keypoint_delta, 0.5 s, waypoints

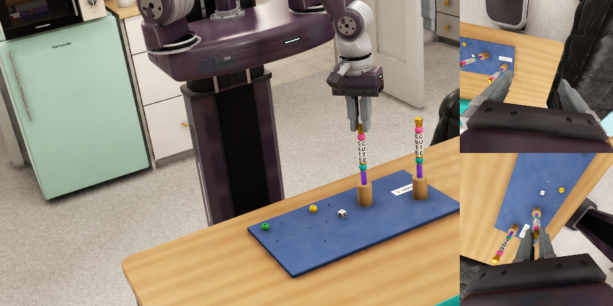R 192 575 1242, 1 100 0, -89 1 45, 15. L 427 428 1416, 0 100 0, 92 0 40, 94. Base. Camera 778, -6 43 90, 99 15 0

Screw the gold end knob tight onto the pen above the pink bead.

R501500499467500487530500515 L500500500 B500500500
